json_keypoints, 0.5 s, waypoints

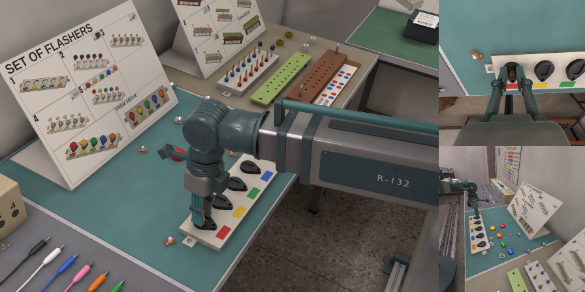R 542 60 38, 0 0 -100, -1 -100 0, 18. Camera 213 649 771, 35 -69 -63, -86 -50 6
{"arm": {"points": [541.6, 59.9, 158.3, 542.1, 78.9, 38.3, 541.7, 40.8, 38.3]}}

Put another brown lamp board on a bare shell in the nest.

{"arm": {"points": [543.6, 63.7, 173.4, 543.5, 83.4, 53.4, 544.4, 43.9, 53.4]}}
